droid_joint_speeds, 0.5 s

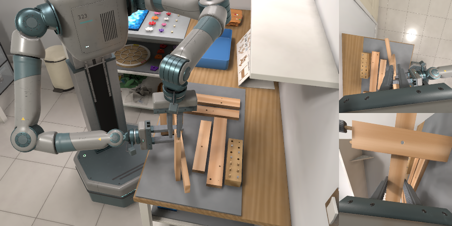R joints 31 28 -67 103 -12 0 -38, 575 106 931, 45 89 0, 0 0 -100, 50. L joints 102 12 -100 76 -77 85 35, 676 10 1087, 0 0 -100, -46 -89 0, 15. Torso joints 771. Base. Camera 1206 -343 1818, -60 38 -71, 54 84 -1

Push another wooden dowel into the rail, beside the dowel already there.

[0.00, 0.00, 0.00, -0.01, 0.00, 0.00, 0.00, 0.69, -0.04, -0.01, -0.02, 0.00, -0.03, -0.04, 0.00, 0.88, -0.001, 0.000, 0.000, 0.000]
